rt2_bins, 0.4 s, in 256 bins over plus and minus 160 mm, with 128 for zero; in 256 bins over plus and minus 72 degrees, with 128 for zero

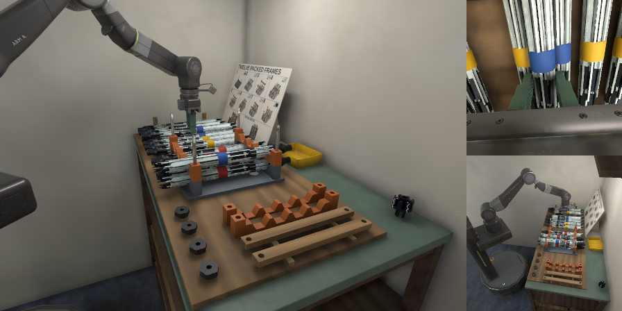R 697 -230 63, 0 0 -100, -70 -72 0, 31. Base. Camera -151 -734 343, 87 34 -37, 37 -93 1

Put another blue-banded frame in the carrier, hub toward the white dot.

0 128 127 159 128 128 128 255 128 128 128
